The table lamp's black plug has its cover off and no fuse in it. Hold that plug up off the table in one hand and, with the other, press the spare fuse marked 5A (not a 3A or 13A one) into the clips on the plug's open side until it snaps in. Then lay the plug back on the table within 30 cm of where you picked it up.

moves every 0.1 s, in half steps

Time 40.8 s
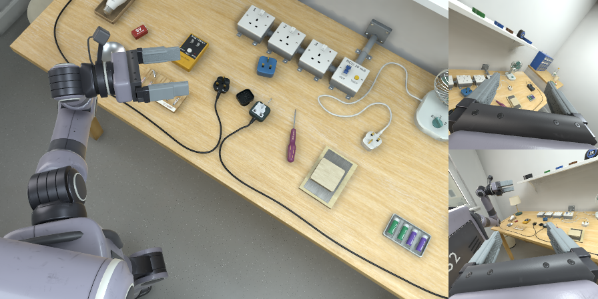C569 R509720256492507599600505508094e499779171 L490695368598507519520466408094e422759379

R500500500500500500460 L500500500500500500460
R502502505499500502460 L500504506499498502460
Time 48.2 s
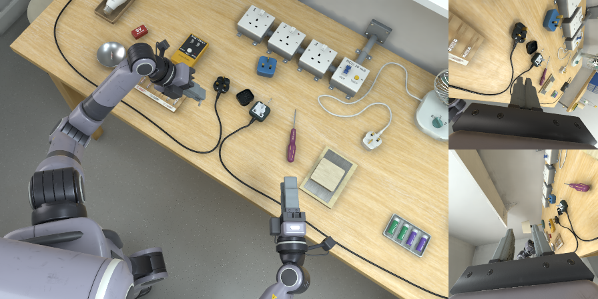C569 R547754331499500600500600500038e503770222 L499775394565576495575434496005e415777364

L548476448490516470500
L548476448490518470500e527528474
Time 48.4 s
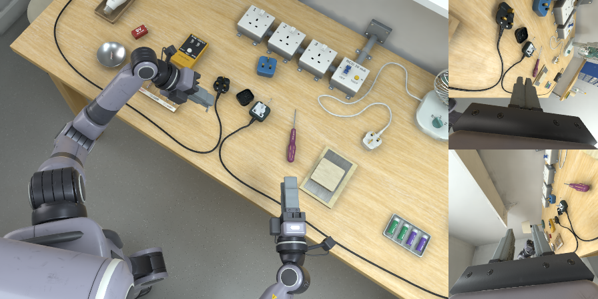C569 R547754331499500600500600500038e503770222 L505773388573567488567426494005e417780362

L548476448490518470500e532526474
L548476448490518470500e530522473
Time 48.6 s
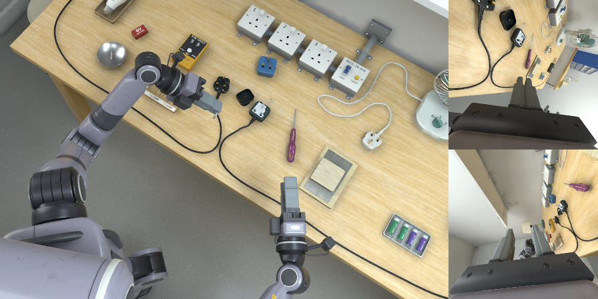C569 R547754331499500600500600500038e503770222 L510770382579558481558419493005e421783359

L547474447490518470500e530520473
L544474449489518472500e532520474
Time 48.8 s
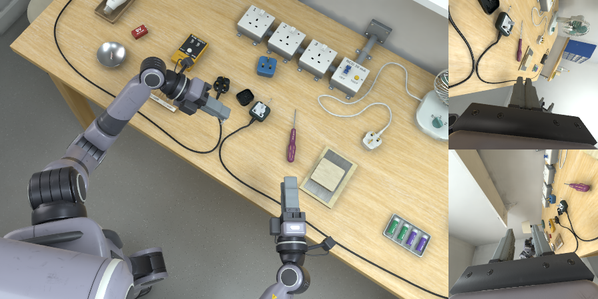C569 R547754331499500600500600500038e503770222 L515767376583548473548413492005e424785356

L544476449489518472500
L544474449490516470500
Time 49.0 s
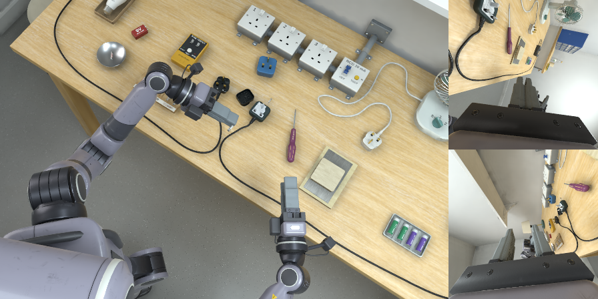C569 R547754331499500600500600500038e503770222 L520764371586538465538408492005e428787354

L542476452491516473500
Re514494486 L524484471496510483500
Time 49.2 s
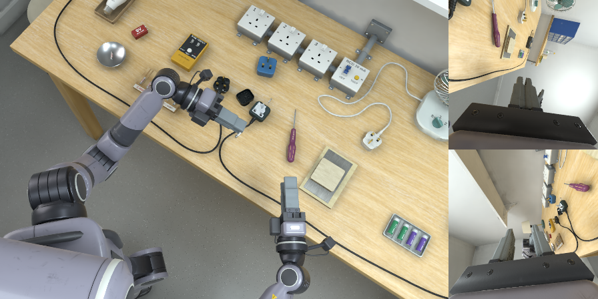C569 R547754331499500600500600500038e503770222 L525761365587527459527404493005e432789351

Re528484472
Re531480469 L500500500
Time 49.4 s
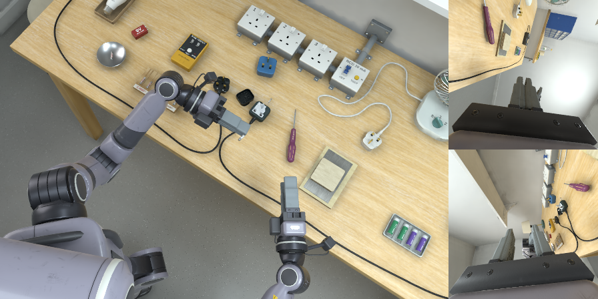C569 R547754331499500600500600500038e506769219 L526761364587525457525403493005e433789350

Re530478473
Re529476475
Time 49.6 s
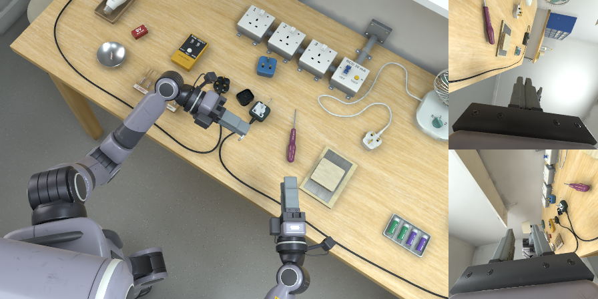C569 R547754331499500600500600500038e510766216 L526761364587525457525403493005e433789350

Re528474479
R503500499e524474482
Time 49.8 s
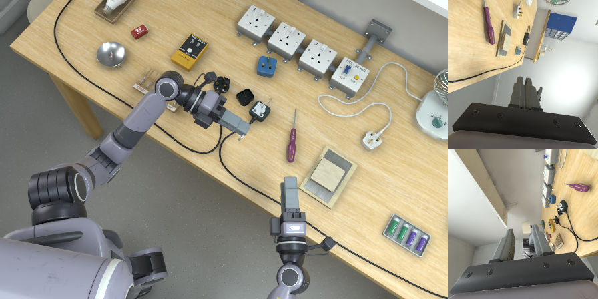C569 R547754331499500600500600500038e513763214 L526761364587525457525403493005e433789350

R499500502e520474487 L503498497499502497500
R489500517e507482503 L520488478496508488500
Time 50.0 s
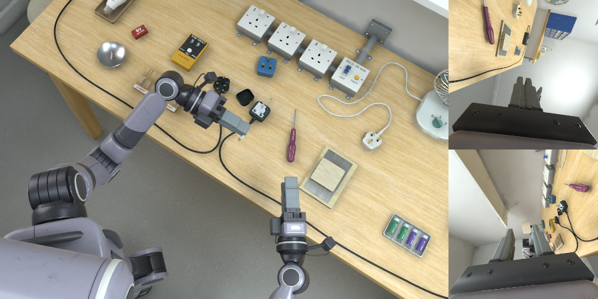C569 R547754331498500600500600500038e515760212 L526761364587524457524403494005e433789350

R477500532 L534478457492514477500
R475502537 L539476451491516475500
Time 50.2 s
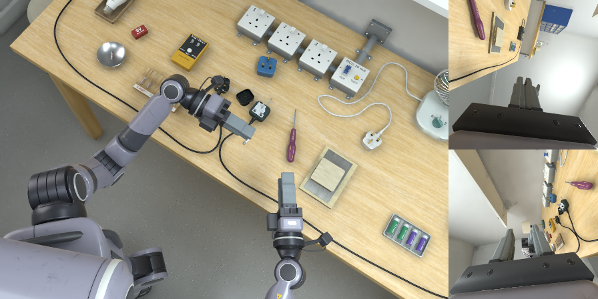C569 R545754335498500600500600500038e515759214 L530758360586516452515401495005e436790347

R475500535 L537478455491516475500
R477500532 L528482468493512480500
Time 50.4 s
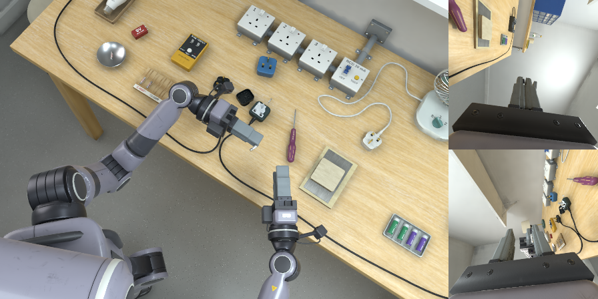C569 R542754339498500600500600500038e514759218 L534756354584506446505400498005e441791344

R481500527 L516490481496506488500
R486500518 L506496490
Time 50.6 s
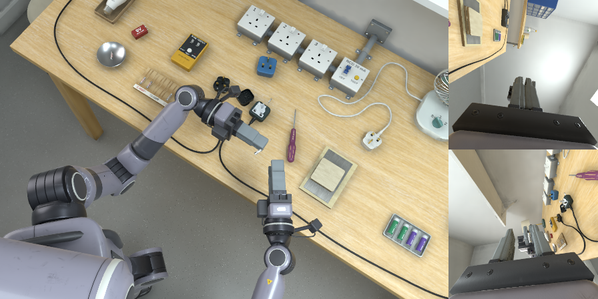C569 R540754342498500600500600500038e513759220 L536754352583501444500400499005e443791343

R491500512
L500500500
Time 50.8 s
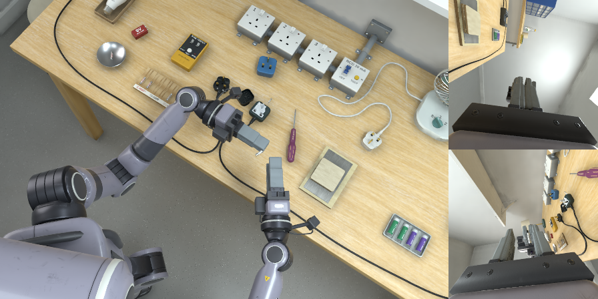C569 R539754343498500600500600500038e513758221 L536754352583500444500400500005e443791342

hold
L500500500500502500500
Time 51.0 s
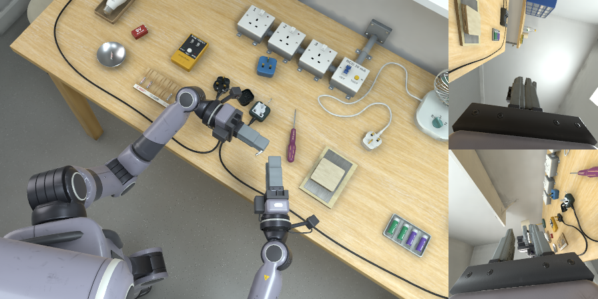C569 R538754343498500600500600500038e513758221 L536754352583500444500400500005e443791342

hold
L500500500500500500500
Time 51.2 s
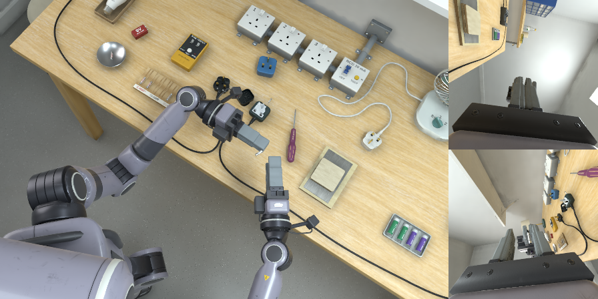C569 R538754343498500600500600500038e513758221 L536754352582500443500400500005e443791343

R500502500500500500478
R499502504
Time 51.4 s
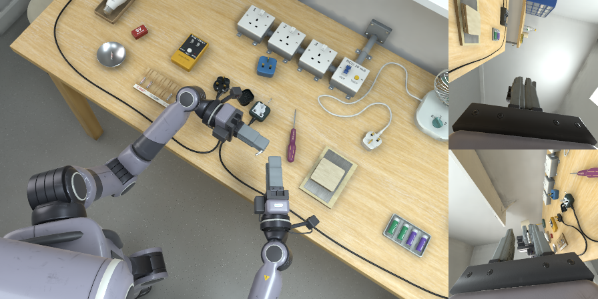C569 R539754343498500600500600500038e513758221 L536754352582500443500400500005e443791343

R495504507
R490508509
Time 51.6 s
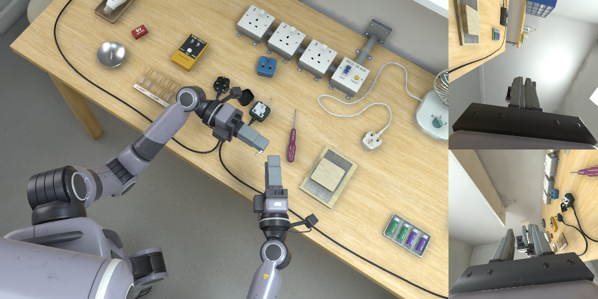C569 R538755344498500600500600500026e512759222 L536754352582500443500400500005e443791343

R487510512502500501500
R486510514
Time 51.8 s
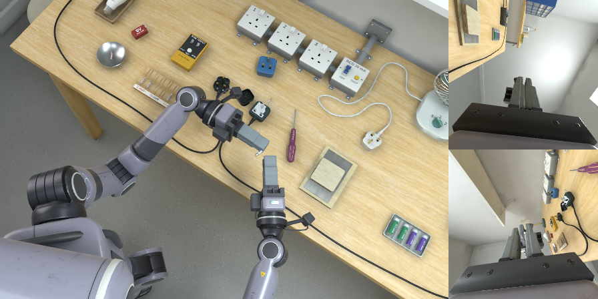C569 R536756345498500600500600500016e511760223 L536754352582500443500400500005e443791343

R488508515
R490504513
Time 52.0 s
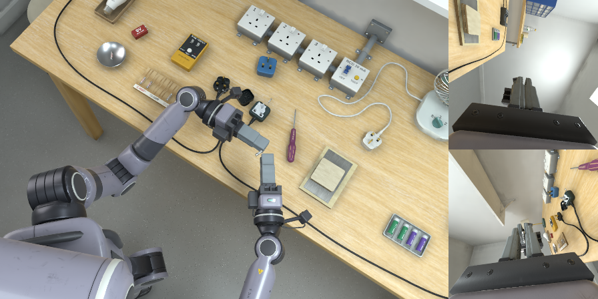C569 R535757347498499600500600501016e510760225 L536754352582500443500400500005e443791343

R492500510
R495500507
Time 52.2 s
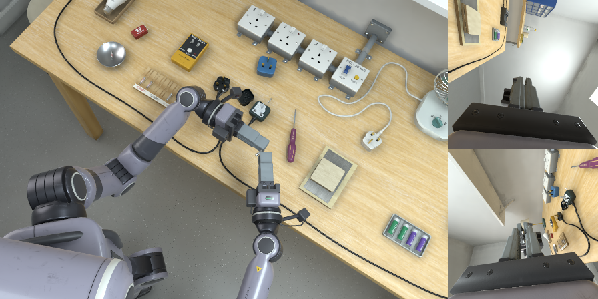C569 R534757348498499600500600501016e509760225 L536754352582500443500400500005e443791343

hold
R499500502
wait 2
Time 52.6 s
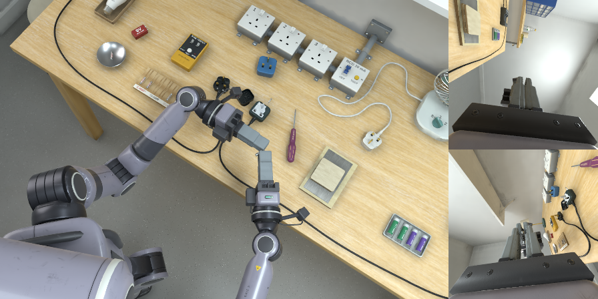C569 R534757349498499600500600501016e509760226 L536754352582500443500400500005e443791343

hold
R500498500500500500484
hold
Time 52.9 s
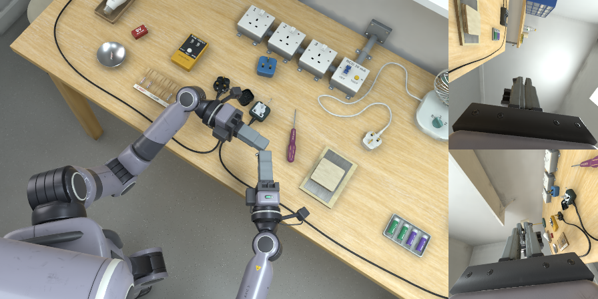C569 R534756349498499600500600501016e509760226 L536754352582500443500400500005e443791343

hold
hold
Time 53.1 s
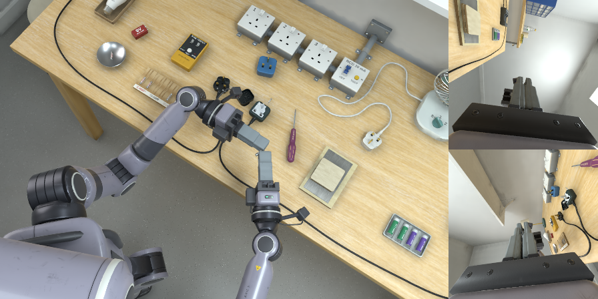C569 R534756349498499600500600501005e509760226 L536754352582500443500400500005e443791343

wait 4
L500500500500500500517
hold
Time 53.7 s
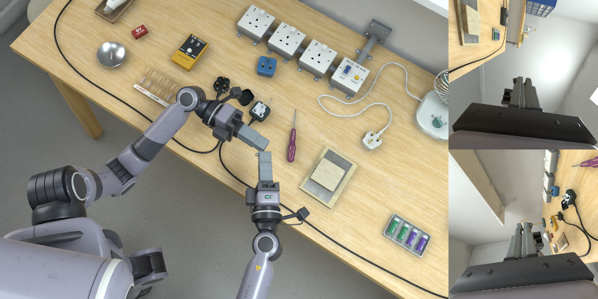C569 R534756349498499600500600501005e509760226 L537754352582500443500400499005e443791343

hold
hold
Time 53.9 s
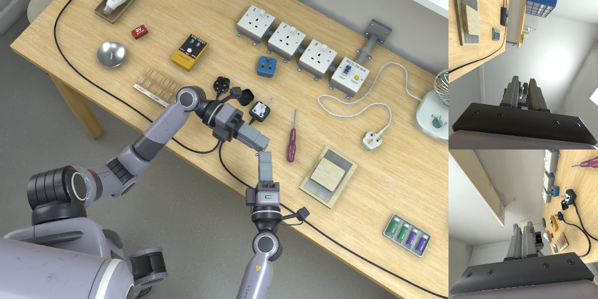C569 R534756349498499600500600501005e509760226 L537754352582500443500400499022e443791343

L495500507500500500538
L490500515
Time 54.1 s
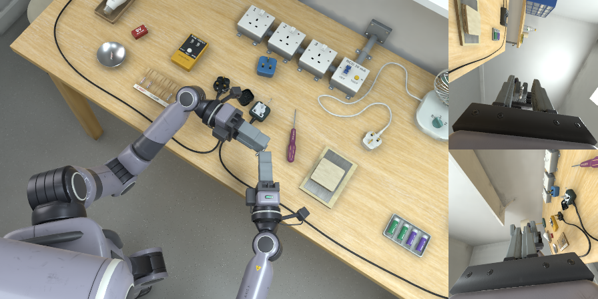C569 R534756349498499600500600501005e509760226 L536754352582500443500400499052e443791343

L480502529
L472502543503498503500
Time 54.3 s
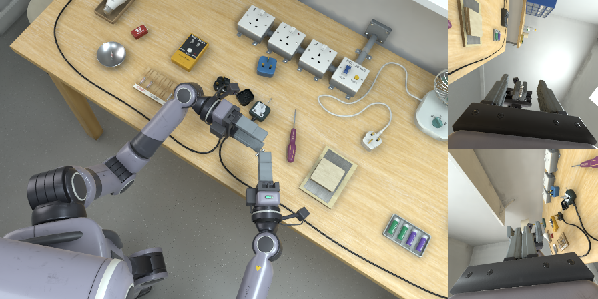C569 R534756349498499600500600501005e509760226 L534754355582500443500400499060e442791344

L474506550507496509500
L481512548512494518500
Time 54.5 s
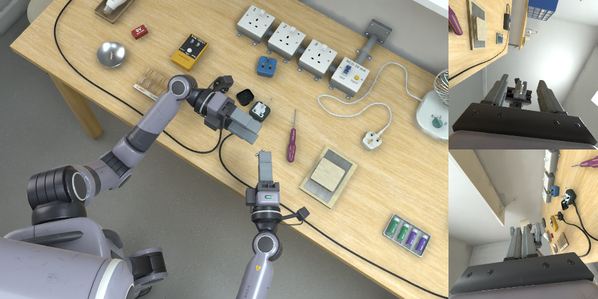C569 R534756349498499600500600501005e509760226 L531755361583504444503400497060e440789348

L488516547518490524500
L491518546519488527500
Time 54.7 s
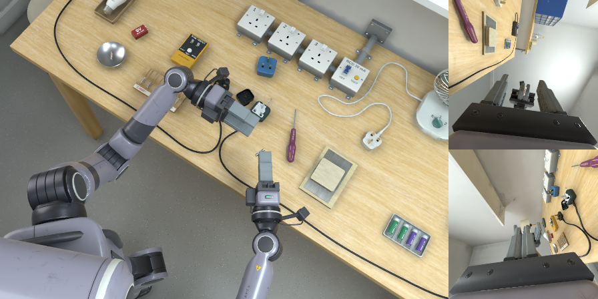C569 R534756349498499600500600501005e509760226 L530757366584516448513401490060e438787353

L491518544519490527500e491476539
L491518544519490527500
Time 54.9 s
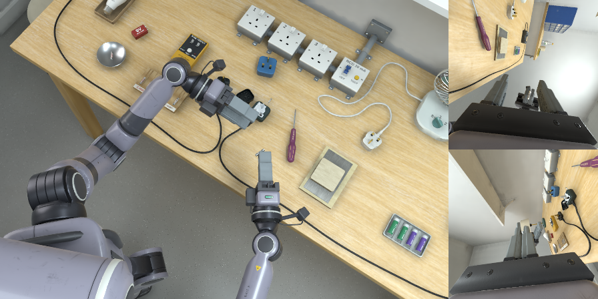C569 R534756349498499600500600501005e509760226 L528759371584528453523404484060e436784357

L491518544520490525500
L491518544522490526500
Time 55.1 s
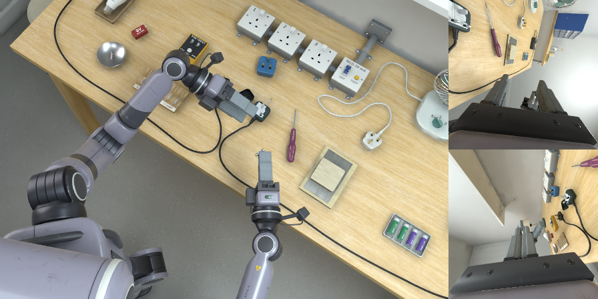C569 R534756349498499600500600501005e509760226 L528761376582540459533408478060e435781362

L491516546521488528500
L489516545519488527500
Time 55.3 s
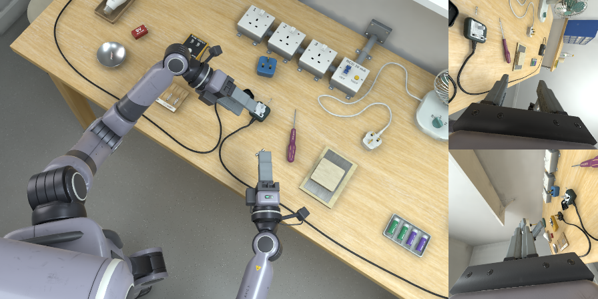C569 R534756349498499600500600501005e509760226 L527763381579551467544415473060e434777366

L489516545519490527500
L488516547519490527500
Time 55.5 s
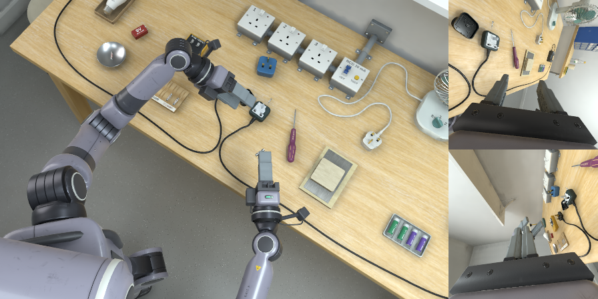C569 R534756349498499600500600501005e509760226 L525764386574562474554422468060e434773370

L486516546520490525500
L487516544522490526500
